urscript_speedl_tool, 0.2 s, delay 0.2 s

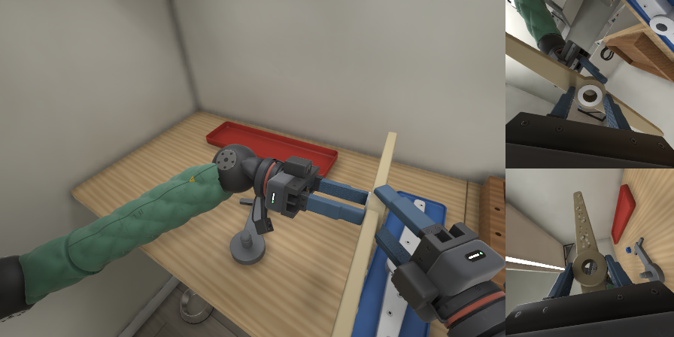R 148 280 220, -29 0 96, -1 100 0, 57. L 121 280 234, 87 0 -49, 46 36 81, 52. Camera 499, -7 64 76, 99 10 0

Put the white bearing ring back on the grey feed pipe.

speedl(in_tool([-0.001, 0.003, 0.001, 0.00, 0.00, 0.00]), a=5) # right
rq_move(147) # right
speedl(in_tool([0.003, 0.002, 0.002, 0.00, 0.01, 0.01]), a=5) # left
rq_move(245) # left
